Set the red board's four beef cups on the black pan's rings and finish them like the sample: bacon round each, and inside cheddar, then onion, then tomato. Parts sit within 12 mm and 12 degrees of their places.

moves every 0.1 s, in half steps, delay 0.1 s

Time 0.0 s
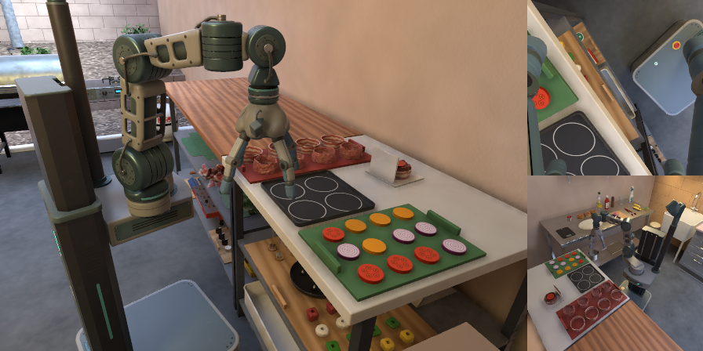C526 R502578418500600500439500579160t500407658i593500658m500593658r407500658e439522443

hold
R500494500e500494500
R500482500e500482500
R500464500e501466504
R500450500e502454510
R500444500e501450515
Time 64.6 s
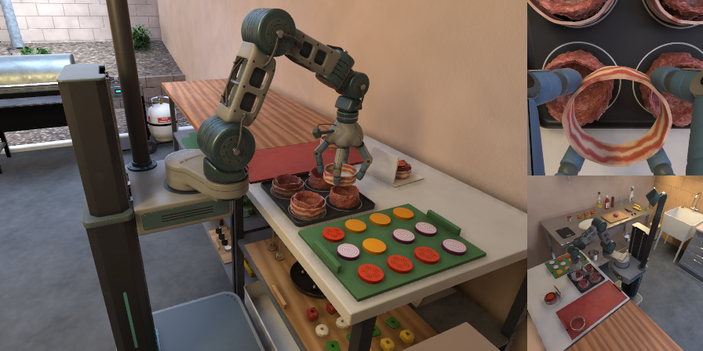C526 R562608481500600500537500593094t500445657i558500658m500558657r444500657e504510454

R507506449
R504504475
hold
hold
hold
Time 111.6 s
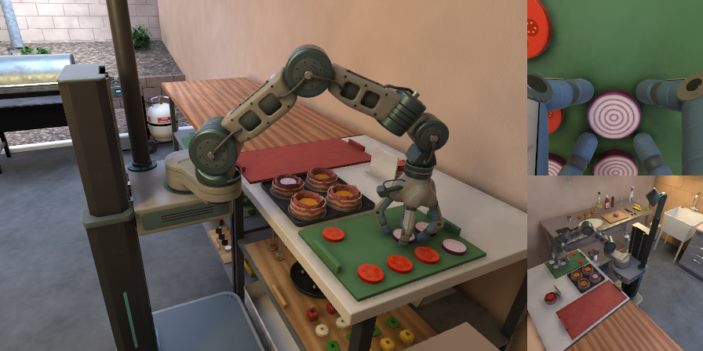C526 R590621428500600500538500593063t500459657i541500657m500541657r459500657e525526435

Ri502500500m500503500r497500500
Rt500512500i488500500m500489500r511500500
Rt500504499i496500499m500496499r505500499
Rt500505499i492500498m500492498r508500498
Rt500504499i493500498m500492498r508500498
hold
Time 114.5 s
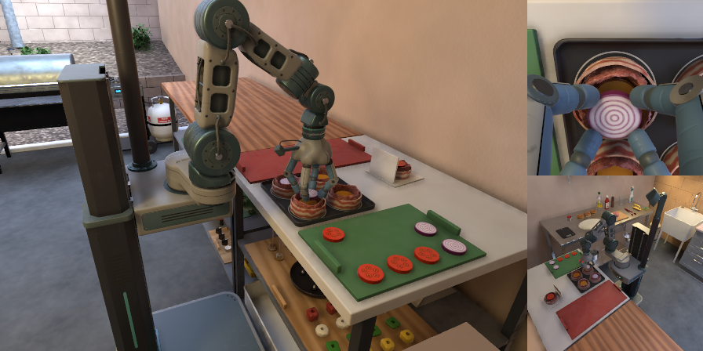C526 R535612463500600500538500593047t500466657i533500657m500532657r467500657e480504442

hold
Rt500503499i494500498m500494498r506500498
R502502499t500501499i498500499m500498499r502500499
Rt500499500i501500500m500501500r499500500
R500502500t500497500i503500500m500503500r497500500
R500494500t500495500i505500500m500505500r495500500
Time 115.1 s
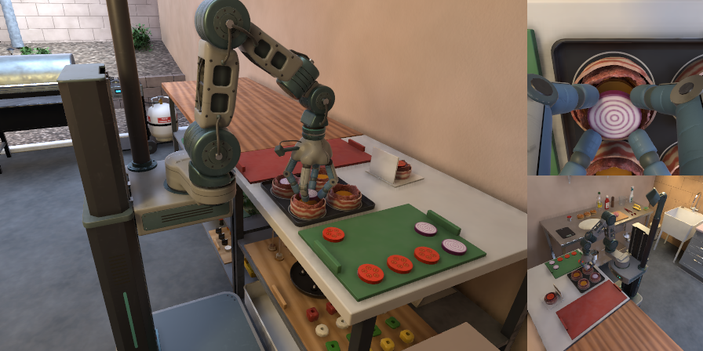C526 R535612463500600500538500593050t500465656i534500657m500534657r466500657e481504442

R504486499t500490500i512500500m500512500r489500500
R524486489t500492501i510500501m500510501
R550490480r493500501
R578496470i503500500
R595498463t500499500e569520503
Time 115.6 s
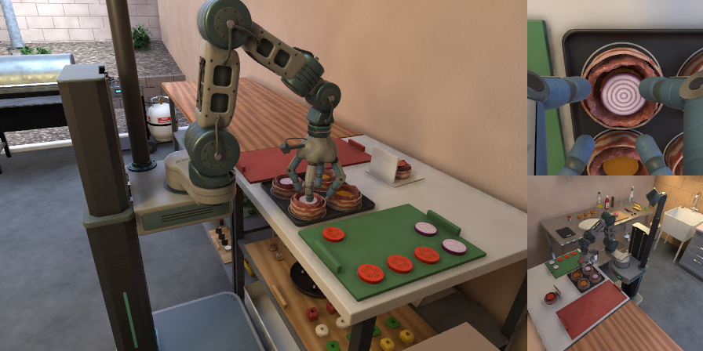C526 R542609460500600500538500593070t500455657i545500658m500544658r455500657e487505443

R600500459
R602500459
R605500460
R605502460
R602500459
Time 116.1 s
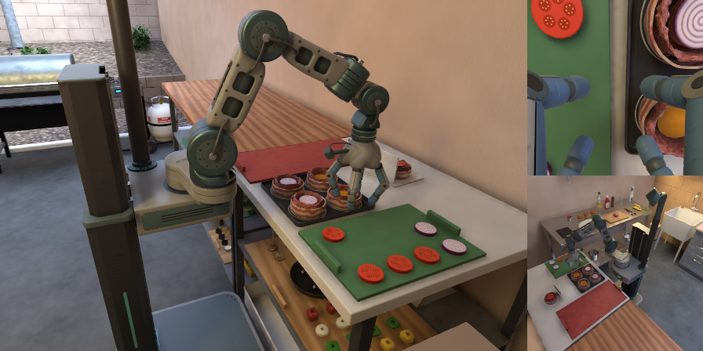C526 R569609450499600500538500593071t500455657i546500657m500545658r454500658e508513443

R603500461
R605500462
R603502461
R597512463
R588522466
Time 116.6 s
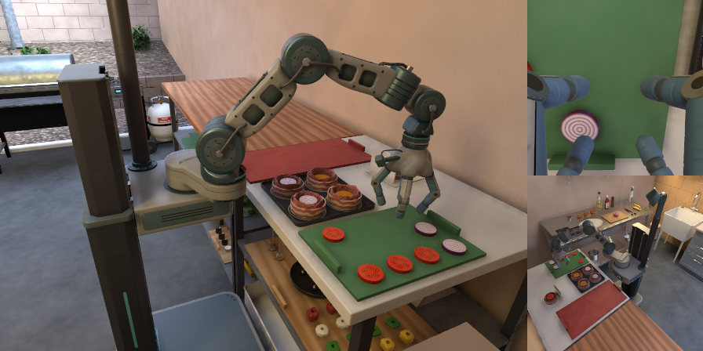C526 R596610440499600500538500593071t500455657i546500657m500545658r454500658e530526442

R562532478
R532534488
R511522496
hold
hold
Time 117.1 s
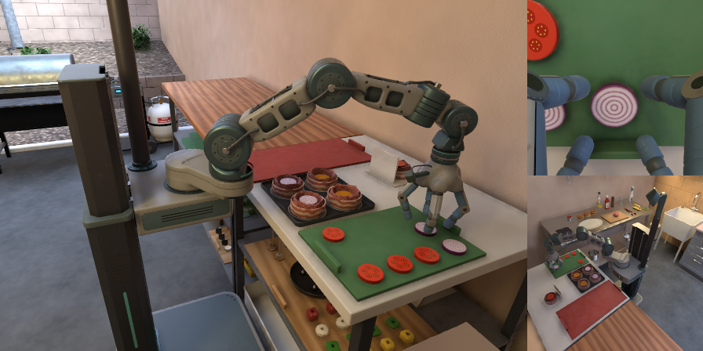C526 R608616435499600500538500593071t500455657i546500657m500545658r454500658e538534442

hold
R500516500m500499500r501500500
R500530500t500503500i495500500m500494499r506500499
R500528500i497500500m500498500r503500500
R500516500i495500499m500495499r505500499
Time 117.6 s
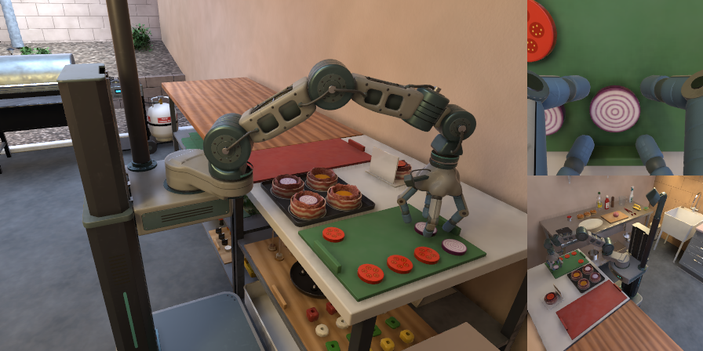C526 R608620435500600500538500593067t500456657i544500657m500542657r457500657e539535442

Rt500500501i500500501m500501500r501500500
Rt500501500i500500501r499500500
R500502500t500501500i501500500
Rt500500499
Rt500506500i494500500m500495500r506500500
Rt500512500i489500500m500489500r511500500
Ri489500500m500489500r511500500
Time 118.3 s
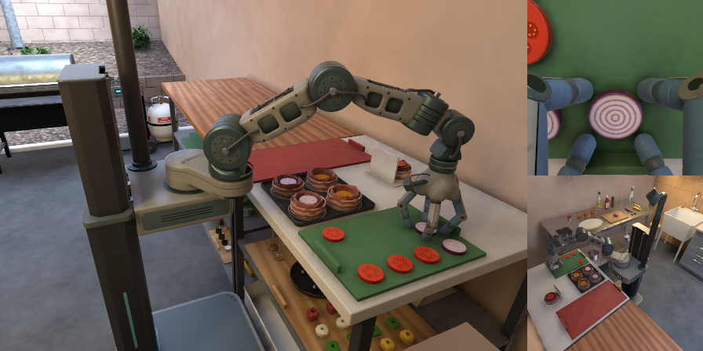C526 R608621435500600500538500593060t500461657i540500657m500540657r460500657e539535442

Rt500501499i497500499m500497499r503500499
Rt500503499i493500498m500493498r506500498
hold
Rt500504499
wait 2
R500488500t500505498i491500497m500491497r509500497
R497470503
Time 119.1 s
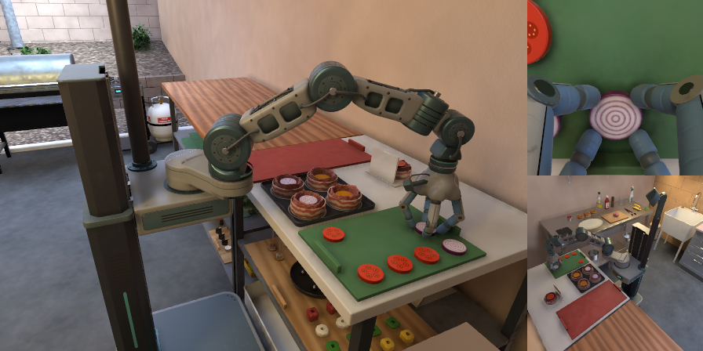C526 R608621435500600500538500593047t500468657i533500657m500534657r467500657e539535442

R485450518e476474504
R471442538e464462511
R453456558t500504499
R440476575
R432492582
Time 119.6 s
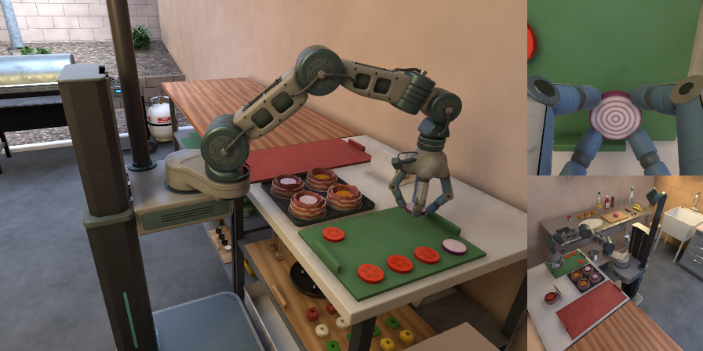C526 R598610447500600500538500593047t500468657i533500657m500534657r467500657e529524446

R432496582
R432500582
R433500584
R433500584
R433500584
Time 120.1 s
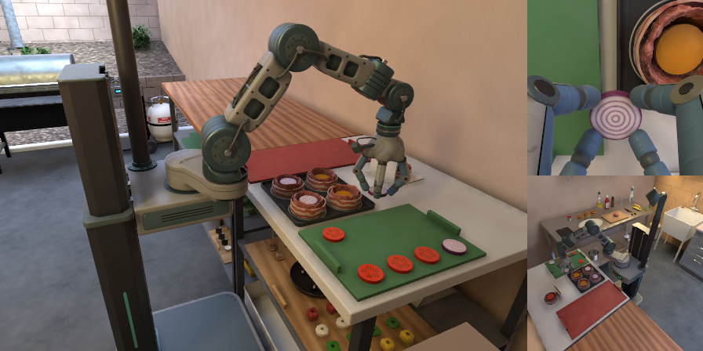C526 R580610468501600499538500593047t500468657i533500657m500534657r467500657e516515453

R433500584e461486521
R433500584
R434500581
R434500583
R435500579
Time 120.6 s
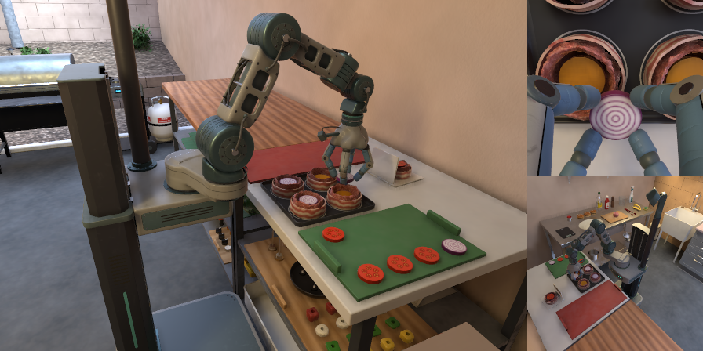C526 R562610490500600500538500593047t500468657i533500657m500534657r467500657e506511459

R440502570
R456508554
R471512538
R485508518
R494502506
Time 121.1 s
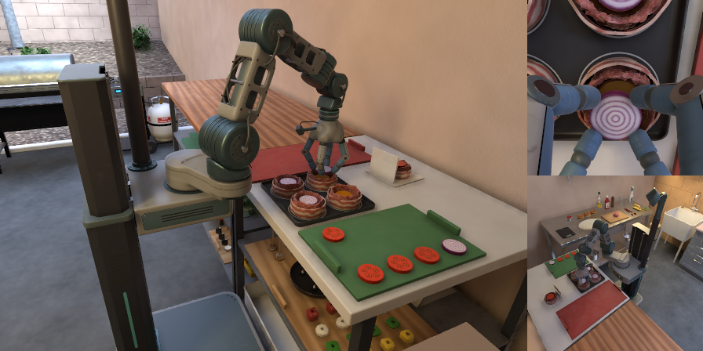C526 R551612503500600500538500593047t500468657i533500657m500534657r467500657e503509464

hold
hold
R502502499t500503499i494500498m500494498r506500498
Rt500501499i498500499m500498499r502500499
R500502500t500499500i501500500m500501500r499500500
Rt500497500i503500500m500503500r497500500
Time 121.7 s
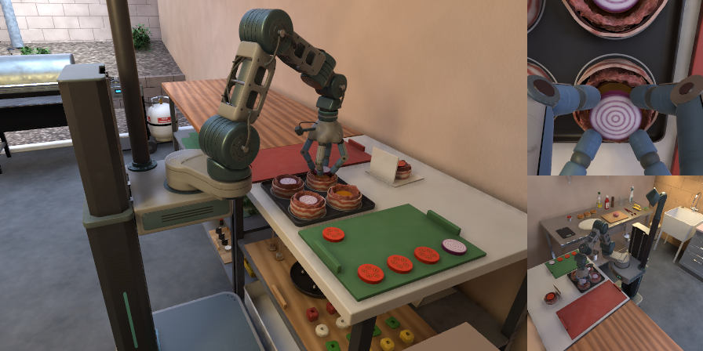C526 R551612503500600500538500593049t500467656i534500657m500535657r466500657e503509464

R500494500t500495500i505500500m500505500r495500500
R503486497t500488500i511500500m500511500r489500500
R516486479500498500500m500509500
R531490457t500494501r493500501
R547496436500498500500
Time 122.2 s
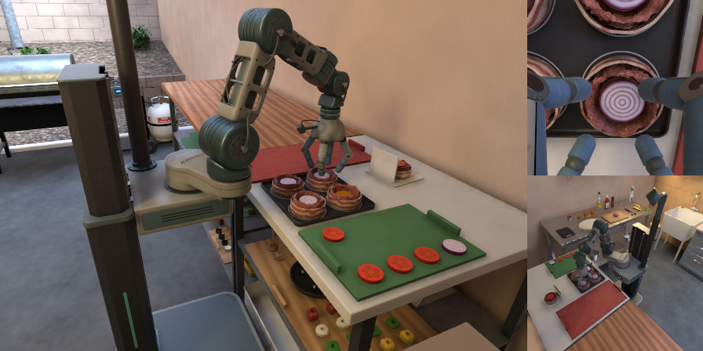C526 R554610499500600500537500593071t500455657i545500657m500545657r456500657e504509462

R557498422
R563500416500498500500
R563500416t500499500
R563500416499498498500
R563500416499498498500e530522470
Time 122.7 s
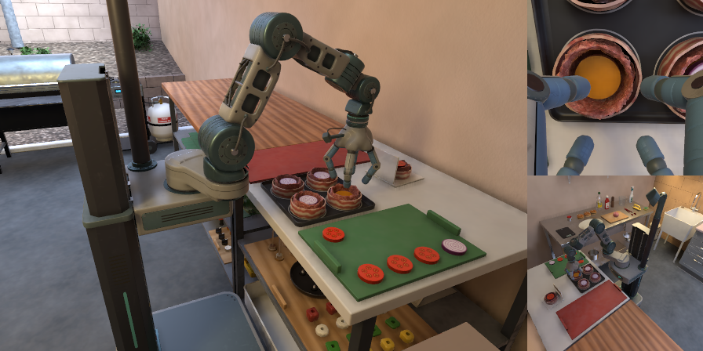C526 R571609477500600500535500594072t500454658i545500657m500545657r454500658e510512455

R563500416499498498500
R562500414499498498500
R565500415499498498500
R565500415500498500500
R563500416500498500500
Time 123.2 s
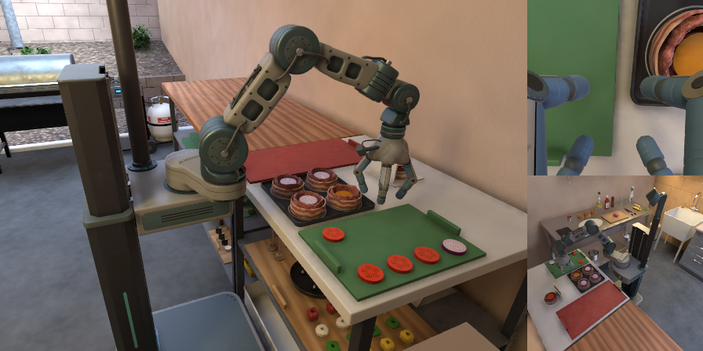C526 R588609455500600501533500594072t500454658i545500657m500545657r454500658e521519447

R563500416497496499500
R564500417
R565500415499498498500
R565500415
R563502416499498498500
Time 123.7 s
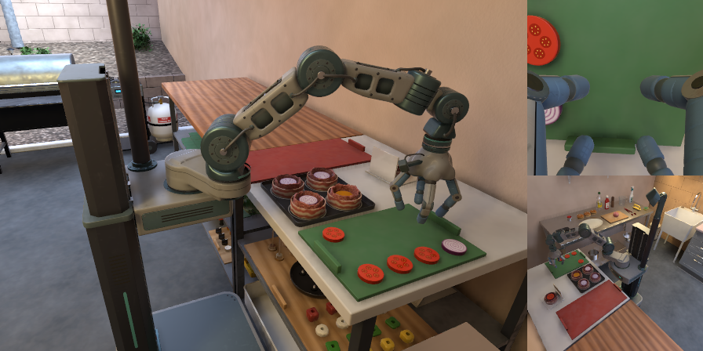C526 R605609432500600501531500595072t500454658i545500657m500545657r454500658e535530440

R559512423
R554524432499498498500
R536532453
R521534475
R508520493
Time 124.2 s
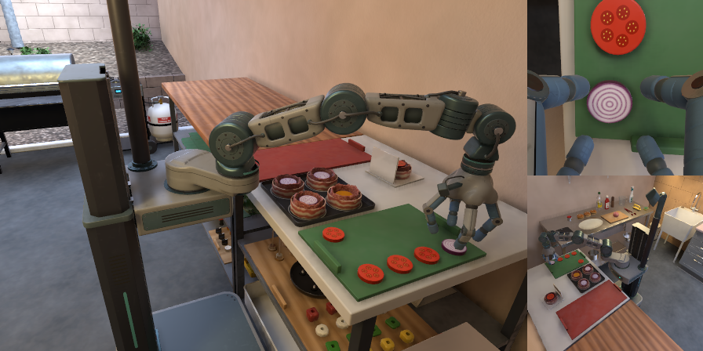C526 R616615417500600501529499596072t500454658i545500657m500545657r454500658e547548435

hold
hold
hold
R502514499t500503500i497500501m500497501r503500500
R502528499i496500500m500496500r506500499
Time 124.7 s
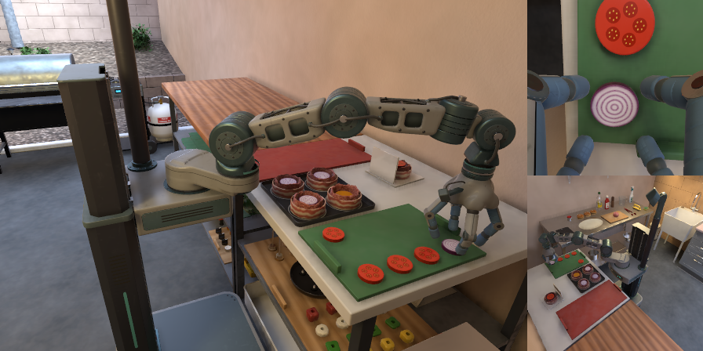C526 R617617417500600500529500596072t500455658i545500657m500545657r455500658e547548436

R499528498t500503500i497500500m500497500r503500500
R500518500t500504499i495500499m500495499r505500499
R500508500t500501500i500500501m500500501r499500500
Ri501500500m500501500
hold
Rt500499500m500501500
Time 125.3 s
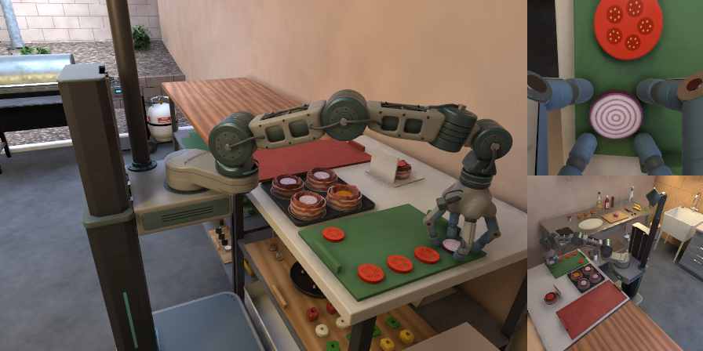C526 R617621417500600500529500596065t500458657i542500657m500542657r458500657e547549435

Rt500505500i495500500m500494500r505500500
Rt500511500i489500500m500488500r511500500
Rt500512500i489500500m500488500r511500500
Rt500502500i498500500m500497500r503500500
Rt500502499i495500498m500494498r505500498
Rt500502498
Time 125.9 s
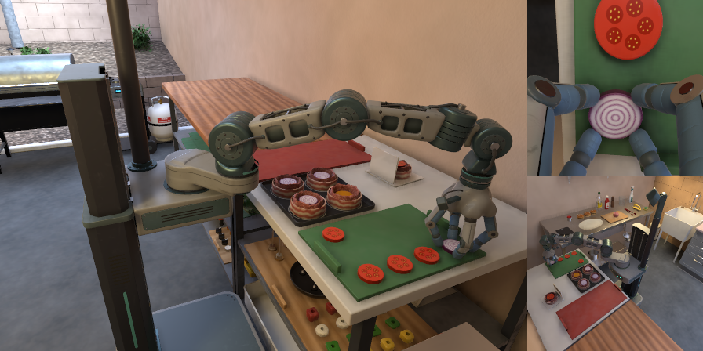C526 R617621417500600500529500596049t500466657i534500657m500534657r466500657e547549435

Rt500506499i492500498m500492498r507500498
Rt500505499
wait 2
R500486500t500505498i492500497m500491497r508500497
R497470503t500506498i491500497m500490497r509500497e496490499
R483448519i490500497e479460501
R467442538e460432508
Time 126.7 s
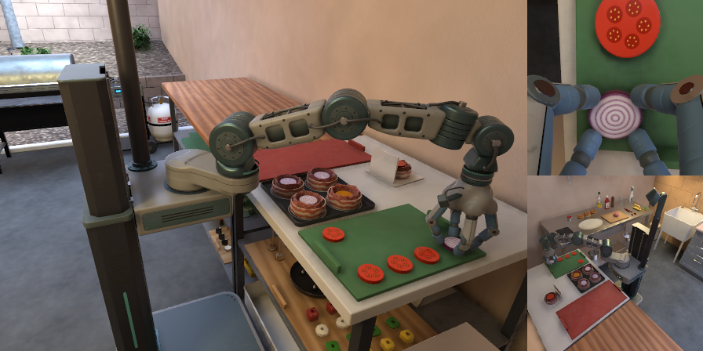C526 R616617417500600500529500596046t500467657i533500657m500533657r467500657e545546435

R446454558500502500500e445416513
R433478573500504500500
R427492580501504502500
R425498580501504502500
R426500582
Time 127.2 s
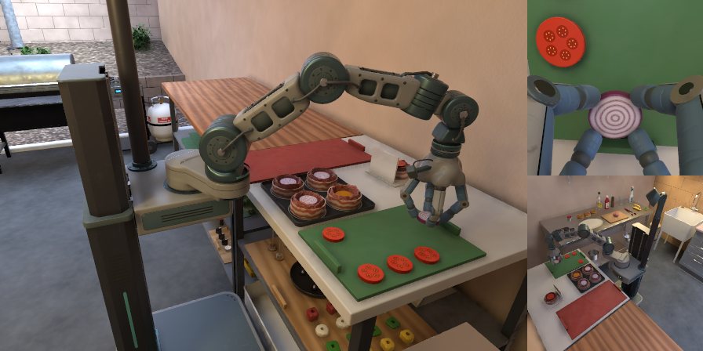C526 R601609434501600500532500595046t500467657i533500657m500533657r467500657e529525441

R426500582501504502500
R425500580
R427502580501502502500
R427500580501504502500e448474521
R427500582
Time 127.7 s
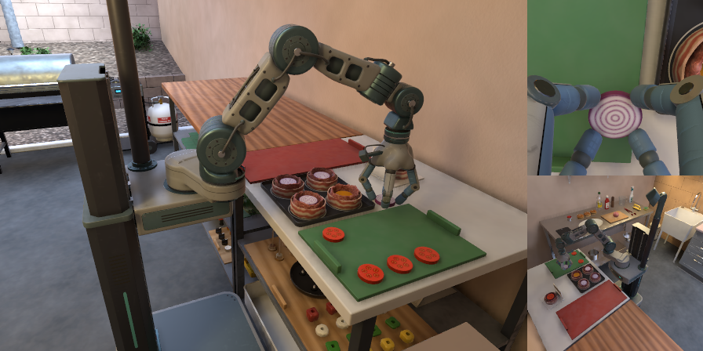C526 R581610456501600499535500594046t500467657i533500657m500533657r467500657e513515448

R430502576503502501500
R435504573503502501500
R450508554501502502500
R467510538501502502500
R485508518
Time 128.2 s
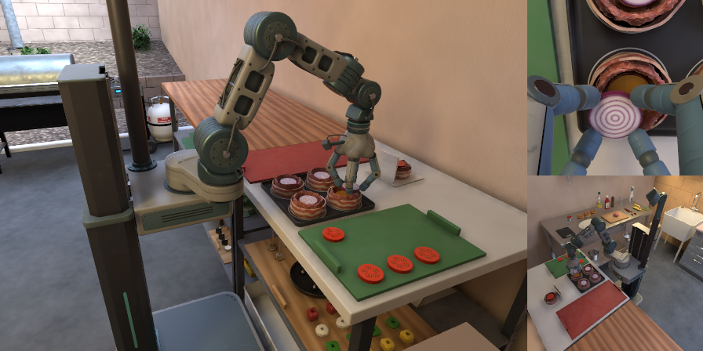C526 R564611473501600499537500593046t500467657i533500657m500533657r467500657e505510452

R496504506
hold
hold
Rt500504499i493500498m500493497r507500498
R500502500t500501499i498500499m500498499r502500499
Rt500499500i501500500m500501500r499500500
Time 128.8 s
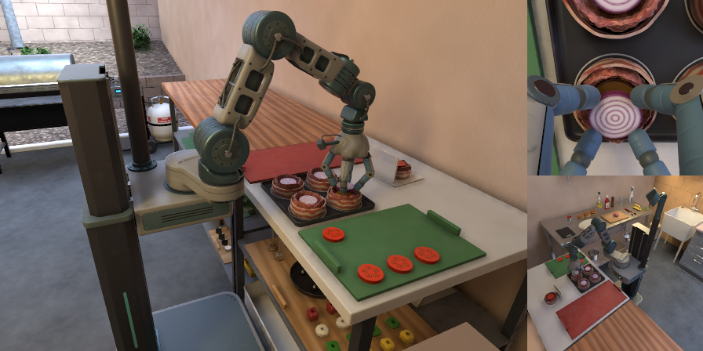C526 R563612475500600500537500593047t500467657i533500657m500533657r467500657e505510452

Rt500497500i503500500m500503500r497500500
R500494500t500495500i505500500m500505500r495500500
R499486496t500488500i511500500m500512500r488500500
R492486477t500490500m500510500r490500500
R483490453
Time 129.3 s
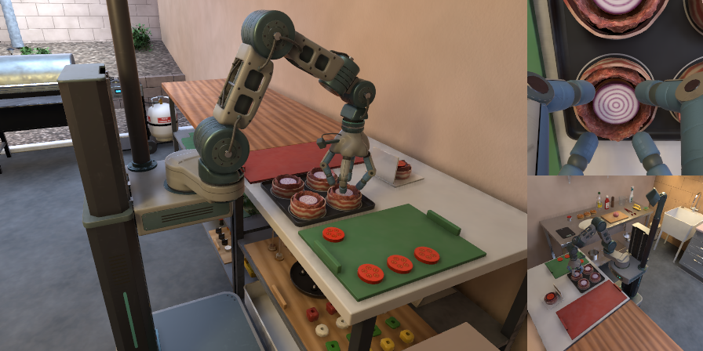C526 R562610473500600500537500593068t500456657i543500657m500543658r457500657e503510451

R474494429
R469498413
R467500408
R465500404
R465500404
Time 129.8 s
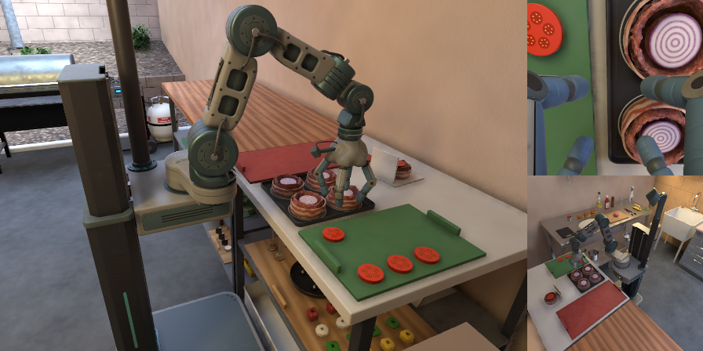C526 R555609451500600500537499593072t500454657i546500657m500546657r454500657e493507441

R466502406
R468512412
R472524423
R482532449
R491532476
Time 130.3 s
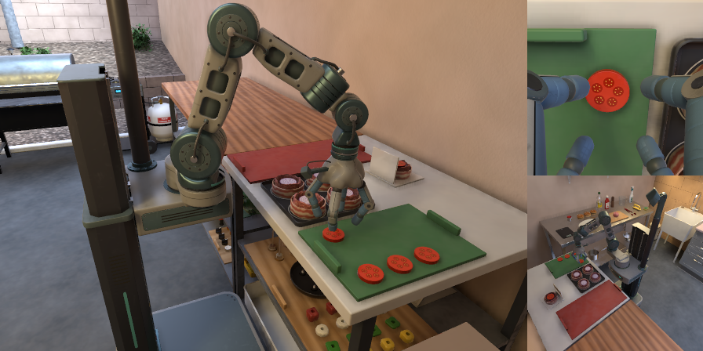C526 R547614430500600501537499593072t500454657i546500657m500546657r454500657e488507434

R497520492
hold
hold
hold
R501516502t500503500i497500500m500497500r503500500
